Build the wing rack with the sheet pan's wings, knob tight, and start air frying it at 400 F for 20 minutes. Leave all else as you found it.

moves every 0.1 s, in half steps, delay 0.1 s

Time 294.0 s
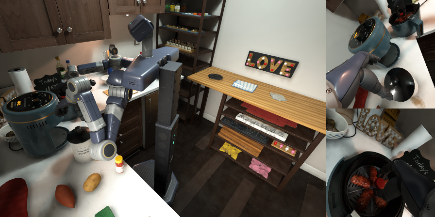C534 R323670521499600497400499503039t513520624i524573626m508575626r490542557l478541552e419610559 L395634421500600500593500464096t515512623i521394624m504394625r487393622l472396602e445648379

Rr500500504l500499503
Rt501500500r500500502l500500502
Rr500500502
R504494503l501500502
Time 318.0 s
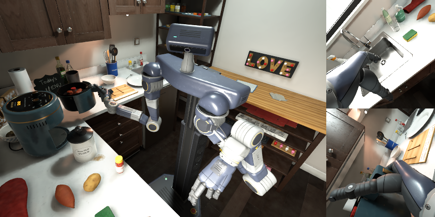C534 R384653528405483527526507596042t595477582i519535578m505533574r491531569l478533571e497683473 L545634329500600500579500562096t515512623i524395624m506394625r490460566l479461560e607648350

R494486476492496515500 B500500490
R493484474495496516500 B500500488
R489486472494494514500 B500500487
R489486470492494515500 B500500485
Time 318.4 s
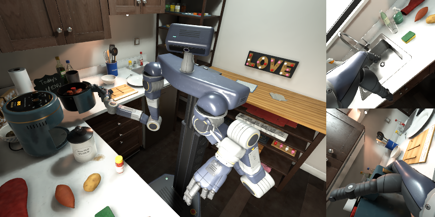C534 R384653528405483527526507596042t595477582i519535578m505533574r491531570l478533571e498683476 L541634329500600500581500559096t515512623i524395624m506394625r490460566l479461560e604648347

R488486465492494515500 B500500484
R487484464494492514500 B500500484
R487486462494492514500 B500500483
R485486458494492514500 B500500481
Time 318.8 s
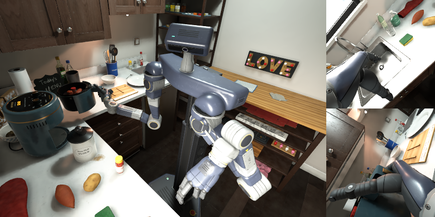C534 R384653527405483527526507596042t595477582i519535578m505533574r491531570l478533571e498683480 L535634329500600500584500555096t515512623i524395624m506394625r490460566l479461560e599648344

R484486457494492514500 B500500480
R484486457492492515500 B501500480
R483486455492492515500 B501500479
R482486453494492514500 B500500478
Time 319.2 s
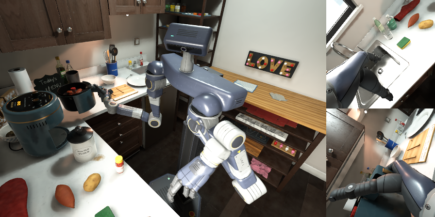C534 R384653527405483527526507596042t595477582i519535578m505533574r491531570l478533571e498682485 L528634330500600500587500549096t515512623i524395624m506394625r490460566l479461560e592648341

R481486451494490514500 B500500478
R481486451494490514500 B500500478
R506490503500500500500 B500500502
hold
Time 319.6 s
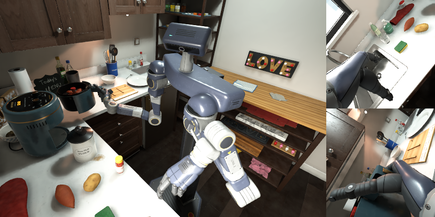C534 R384654528405486527527504596042t595477582i519535577m505533574r491531569l478533571e498682488 L522634331501600500589500545096t515512623i524395624m506394625r490460566l479461560e587648339

hold
Rl501501499
Rl501502499
hold
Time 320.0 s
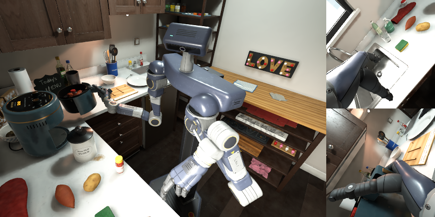C534 R383654527404488526526503597042t595477582i519534578m505533575r491530570l477534570e498682487 L524634330500600500589500546096t515512623i524395624m506394625r490460566l479461560e589648339

hold
R507486501l501502499
hold
hold
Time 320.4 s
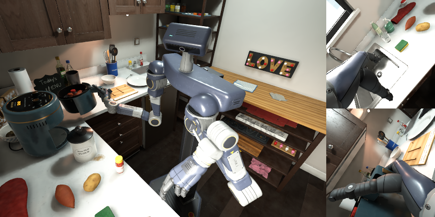C534 R383654527404488526526503596042t595477582i519534578m505533575r491530570l476535569e499682487 L524634330500600500589500546096t515512623i524395624m506394625r490460566l479461560e589648339

R504490500500500500500
hold
hold
hold
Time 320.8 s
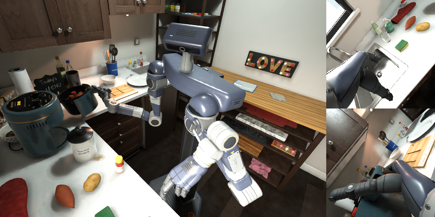C534 R383655527404494526526499597042t595477582i519534578m505533575r491530570l476536569e499682487 L524634330500600500589500546096t515512623i524395624m506394625r490460566l479461560e589648339

R506484499
hold
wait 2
R508486502 B500500501
R514486513494504514500 B500500506
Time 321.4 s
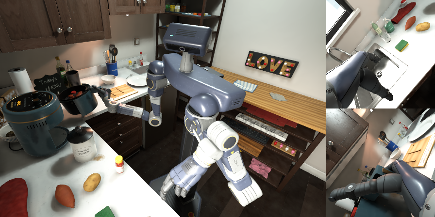C534 R383655527404494526526499597042t595477582i519534578m505533575r491530570l476536569e499682487 L524634330500600500589500546096t515512623i524395624m506394625r490460566l479461560e589648339

R518484522 B500500511
R519484524492504515500 B500500512
R518486522492504515500 B500500511
R518488522494504514500 B500500511
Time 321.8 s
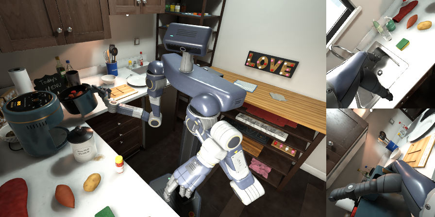C534 R383655527404493526526499597042t595477582i519534578m505533575r491530570l476536569e498683484 L528634330500600500587500549096t515512623i524395624m506394625r490460566l479461560e592648341

R518488522496504514500 B499500511
R517486523496504514500 B499500510
R517484520494504514500 B500500510
R517484520492504515500 B500500510
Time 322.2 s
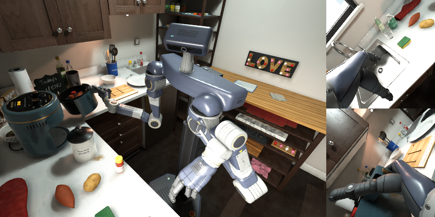C534 R384655527404493526526498597042t595477582i519534578m505533575r491530570l476536569e499683481 L532634330500600500585500552096t515512623i524395624m506394625r490460566l479461560e596648343

R516484521492504515500 B500500510
R517486520494504514500 B500500510
R517484520494504514500 B500500510
R517484520494504514500 B500500509
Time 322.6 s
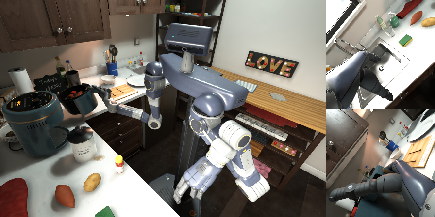C534 R383655527404493526526499597042t595477582i519534578m505533575r491530570l476536569e498683479 L535634329500600500584500555096t515512623i524395624m506394625r490460566l479461560e599648345

R517484518494504514500 B500500508
R516486517492504515500 B500500508
R514488518492504515500 B500500508
R514486518494504514500 B500500508
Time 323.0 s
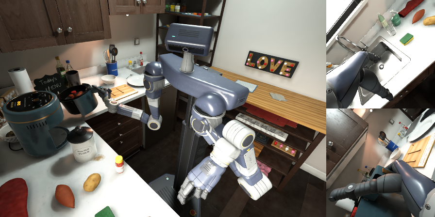C534 R384655528404493526526499597042t595477582i519534578m505533575r491530570l476536569e498683477 L538634329500600500582500557096t515512623i524395624m506394625r490460566l479461560e601648346

R514486518 B500500508
R515486515496502514500 B500500499
hold
hold
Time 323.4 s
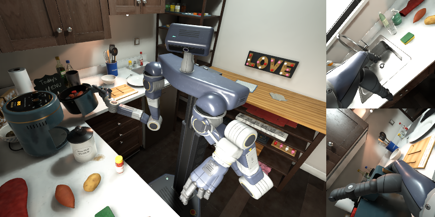C534 R385655530404493527527498596042t595477582i519534578m505533575r491530570l476536569e499683476 L539634329500600500582500557096t515512623i524395624m506394625r490460566l479461560e602648346

hold
hold
hold
hold
